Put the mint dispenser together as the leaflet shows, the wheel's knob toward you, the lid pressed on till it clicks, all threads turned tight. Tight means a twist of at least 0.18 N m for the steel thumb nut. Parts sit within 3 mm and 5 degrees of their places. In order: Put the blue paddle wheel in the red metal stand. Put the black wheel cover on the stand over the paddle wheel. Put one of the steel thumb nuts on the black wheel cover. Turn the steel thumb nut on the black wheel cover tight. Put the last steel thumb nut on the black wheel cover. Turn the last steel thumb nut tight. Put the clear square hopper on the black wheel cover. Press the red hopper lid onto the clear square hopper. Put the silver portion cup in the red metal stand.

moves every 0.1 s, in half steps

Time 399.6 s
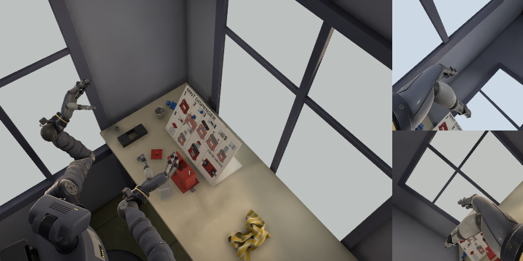C558 R464805415499494600600493501096t515488623i521606624m504606625r487607622l472604602e480794304 L392798482596483520525533409096t515512623i521394624m504394625r487393622l472396602e365894461

hold
Lm500502500
Li498500500m500519499r500511501l500502501
Li496500500m500544485r500542494l502524507
Li495500500m502555462r502563467l506554496
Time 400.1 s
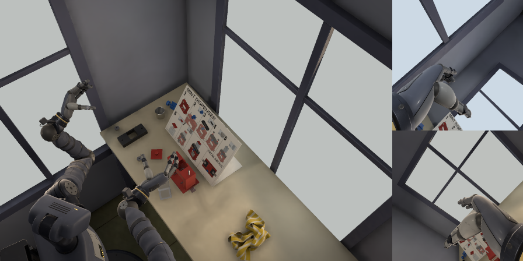C558 R464805415499494600600493501096t515488623i521606624m504606625r487607622l472604602e480794304 L392798482596483520525533409086t515512623i518395624m504428617r487423620l473411608e365894461

Lm502540456r503550448l507561468
Li498500500r502523457l505538455
Ll501511465
Lm500501494l500500486
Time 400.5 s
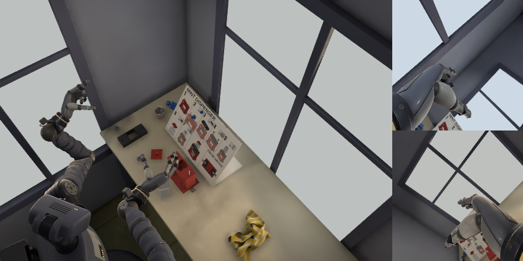C558 R464805415499494600600493501096t515488623i521606624m504606625r487607622l472604602e480794304 L392798482596483520525533409072t515512623i515395624m506457579r490461570l478462564e365894461

Lt500499500i500501500m500500495r500499495l500499494
R504498496500502500500 L502496502500502498500t500496501i500504501
R511494491502504500500 L506492503500506496500t500486504i500514504m500500497r500500498l501500498
R525486484502506500500 L517484507499510492500t500488503i500511503r500500499l501500499
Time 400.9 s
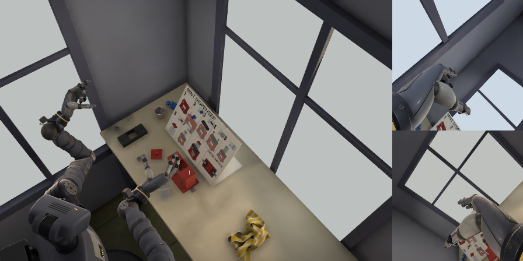C558 R466804414501493600600493499096t515488623i521606624m504606625r487607622l472604602e480794303 L393796483597481517523533408059t515504625i515403626m506456573r490460567l479462560e366893462

R540480473504512498500 L527476510499516486500t500497501i500503501m500500501
R553476462506516498500 L533468515497524482500t500501500i500498500m500500501
R560472453506518498500e502500454 L540464517494528478500t500489501i500509501m500500499r500499498l500499498
R564470449506520500500e500498450 L542462519494528476500t500501499i500498499m501500500r500499500l500499500
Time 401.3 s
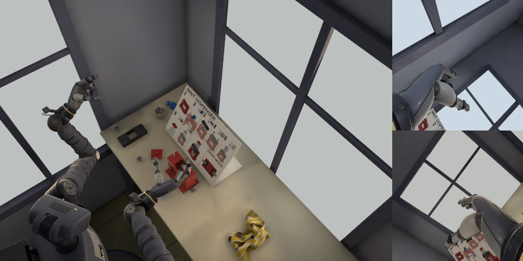C558 R476799407511490599599491488096t515488623i521606624m504606625r487607622l472604602e481795295 L399790485595469503512528405053t515500626i516407627m506456574r490460566l479461559e371892463

R562470445506520500500e500502450 L542462519494528474500i500497498m500500501r500500501l500500501
R561474443506520500500e500506450 L542462521492528475500t500506498i500494498m500500501
R559476441506520500500e498506452 L544462520492528477500t500500499i500500499
R557476439506520500500e498508452 L544464520490528477500i500503500
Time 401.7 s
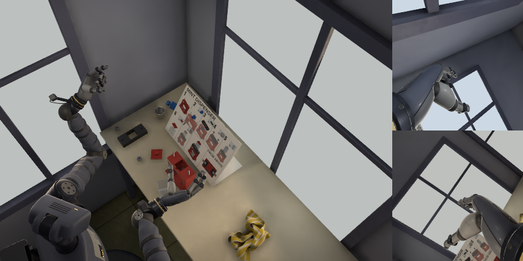C558 R492792393527485595595492471096t515488623i521606624m504606625r487607622l472604602e481796283 L410779490585450483493521403055t515501625i516406626m506457574r490460567l479461560e381889463

R555476437506522500500e498508452 L544466520490528477500t500497500i500504500
R555480433506522501500e496510452 L546466520488528477500t500496500i500504500
R553482431506520501500e496512452 L548466520488526477500t500496500i500504500
R550482430506520501500e494514452 L550468520486526477500t500496500i500504500
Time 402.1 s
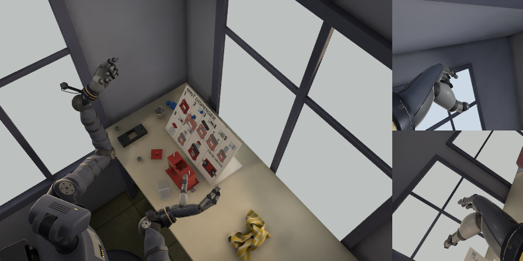C558 R504788378542481589590494456096t515488623i521606624m504606625r487607622l472604602e480798273 L419771494570435472476516404048t515497625i516411626m506457574r490460567l479461560e392885462

R548484430506520501500e494516454 L552470520486526477500t500496500i500504500
R546488428506520501500e492516454 L554472522484526477500t500496500i500504500
R542490426506520501500 L554474522484526477500t500496500i500504500
R538492429506520503500 L556476521482526477500t500497500i500504500e562474475
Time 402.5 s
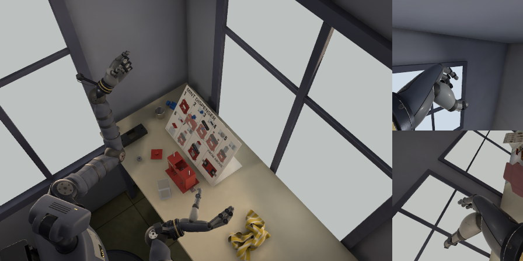C558 R515785361555478581582498443096t515488623i521606624m504606625r487607622l472604602e479802262 L430765498551421468459511409041t515492625i516416626m506457574r490460567l479461560e404880459

R533494437506516503500 L558476523482524477500t500496500i500504500e564472471
R526496452504512502500 L562478523480524478500i500504500e558474469
R515498469502508502500 L564482523480524478500t499497500i499504500e554472469
R507498485 L564486525478522478500t499497500i499504500e552470468
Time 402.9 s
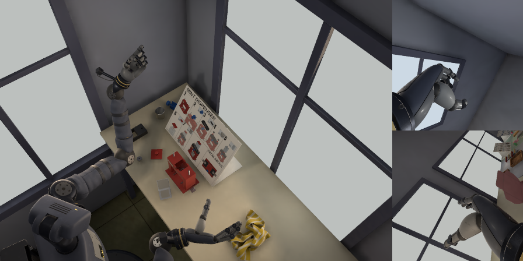C558 R520784352562477575578501437096t515488623i521606624m504606625r487607622l472604602e477805256 L443760504531409472444507417035t515489625i515421626m506457574r490460567l479461560e417873452

R502498496500502500500 L566488527478522478500t500496500e549468466
L570492524478520478500e544468468
L572494524476518478500t500496500e530474477
L572498524476518476500t501494499i501507499m500500499r500500499l500500499e515480491
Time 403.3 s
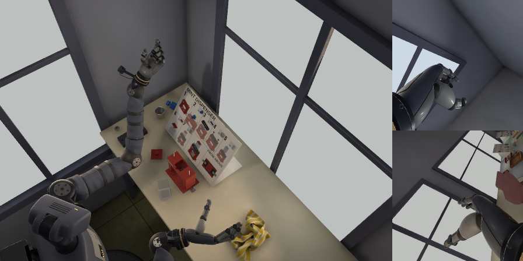C558 R520784352562477575577501436096t515488623i521606624m504606625r487607622l472604602e477805255 L458757509511402485433504426030t515484625i515423626m506457574r490460567l479461560e426867446

L568502526476514474500t500498500i500501500m500500501e517476489
L563508529476510476500i500499500m500500501e535462467
L554510524480508478500m500500501
L539508515484504481500
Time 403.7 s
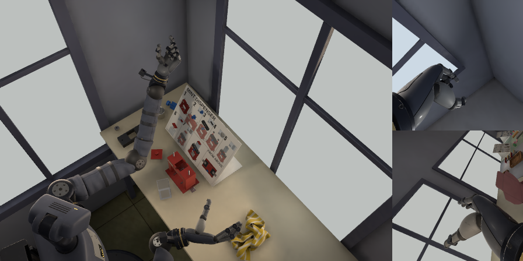C558 R520784352562477575577501436096t515488623i521606624m504606625r487607622l472604602e477805255 L469759515494400499429505430028t515483625i515424626m506457575r490460566l478461559e433858440

L525504508491502489500
L510502505496500494500
hold
hold
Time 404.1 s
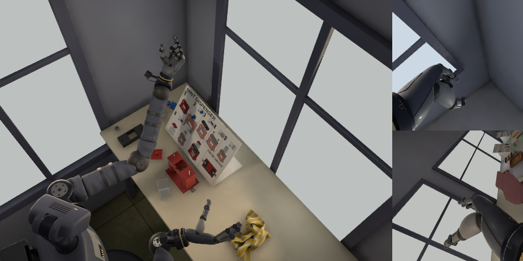C558 R520784352562477575577500436096t515488623i521606624m504606625r487607622l472604602e477805255 L472760517488401503429506430028t515483625i515423626m506457575r490460566l478461559e437853435

hold
hold
hold
hold
